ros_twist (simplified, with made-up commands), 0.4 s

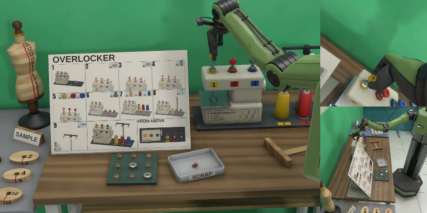R 656 -494 262, 0 0 -100, 66 -75 0, 10, tips 15 29 125, 15 63 125, 7 45 63, -10 42 56. Base. Camera -72 757 856, 54 -69 -48, -80 -60 -3

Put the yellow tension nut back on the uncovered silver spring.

twist: {linear: {x: 0.001, y: 0.003, z: -0.009}, angular: {x: 0.00, y: 0.00, z: 0.00}}
gripper: {position: 0.000}
thumb: {thumb_x: 0.000, thumb_y: 0.000, thumb_z: 0.000}
index: {index_x: 0.000, index_y: 0.000, index_z: 0.000}
middle: {middle_x: 0.000, middle_y: 0.000, middle_z: 0.000}
ring: {ring_x: 0.000, ring_y: 0.000, ring_z: 0.000}
cmd_vel: {linear: {x: 0.000, y: 0.000}, angular: {z: 0.000}}
